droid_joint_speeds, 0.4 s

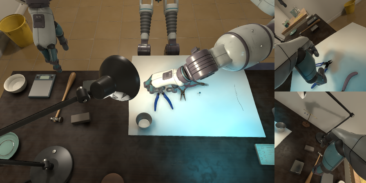R joints 94 72 -32 120 -110 89 -142, 678 -394 255, 0 0 -100, 100 0 0, 56, tips 22 6 153, 22 110 155, 9 54 93. L joints 117 38 -87 102 103 -56 -33, 698 -24 41, 0 -2 -100, 2 100 -2, 29, tips 24 -24 134, 25 -92 135, 8 -55 93. Torso joints 274. Camera 1100 -86 741, -50 -5 -87, -3 100 -5

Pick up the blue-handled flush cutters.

[0.01, 0.00, 0.00, 0.00, 0.00, 0.01, 0.00, 0.53, 0.000, 0.000, 0.000, 0.000, 0.000, 0.000, 0.000, 0.000, 0.000, 0.03, 0.06, -0.07, 0.11, -0.21, 0.16, 0.39, 0.75, 0.000, 0.000, 0.000, 0.000, 0.000, 0.000, 0.000, 0.000, 0.000, -0.003]
